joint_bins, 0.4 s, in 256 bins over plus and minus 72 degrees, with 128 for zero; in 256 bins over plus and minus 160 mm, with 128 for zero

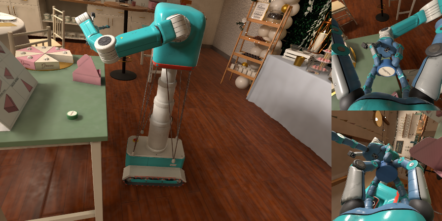R joints 28 25 -31 75 -24 63 -64, 472 -75 995, 7 90 43, -68 35 -64, 38, tips 0 -26 122, 26 0 122, 0 26 122, -26 0 122. L joints 63 25 -50 85 -82 56 -84, 472 -78 1024, -6 -84 -54, -73 -33 60, 123, tips 0 98 106, 99 0 106, 0 -38 124, -38 0 124. Torso joints 471. Base. Camera 178 1215 1346, -14 -84 -52, -99 7 15

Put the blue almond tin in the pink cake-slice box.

128 128 128 128 128 128 128 85 128 110 136 155 130 143 127 156 144 101 130 143 128 128 128 128 128 128 128 217 128 128 128 128 128 128 128 128 128 128 128 128 128 128 128 128
